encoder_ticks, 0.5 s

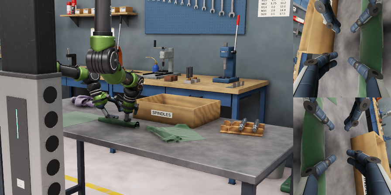R joints -17 -11 88 18 -68 -5, 451 -42 48, 66 42 -63, 69 0 72, 26, tips 0 -23 146, 12 19 146, -12 19 147. L joints -16 -12 88 18 -69 -7, 452 49 48, 65 -42 -63, -69 0 -72, 26, tips 0 24 147, 12 -19 147, -12 -20 146. Torso joints 840. Base. Camera -971 -1191 458, 79 59 -17, 60 -80 0
1851,1917,3046,2255,1274,1986,26,0,-23,146,12,19,146,-12,19,147,1868,1916,3049,2256,1265,1966,26,0,24,147,12,-19,147,-12,-20,146,840,0,0,2048

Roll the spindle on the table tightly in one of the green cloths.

1847,1896,3089,2252,1260,1996,25,0,-22,146,12,20,146,-12,19,147,1864,1894,3089,2253,1257,1973,26,0,24,146,12,-19,147,-12,-20,146,839,0,0,2048
